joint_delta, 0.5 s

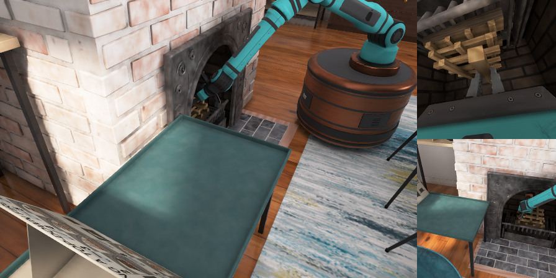R joints 117 61 76 -73 35 113, -533 -873 340, -68 -11 -72, 17 -99 0, 19. Base. Camera 369 -1839 1100, -51 62 -60, 75 66 3

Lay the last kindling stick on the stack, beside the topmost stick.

R544558433446452483491 B500500500
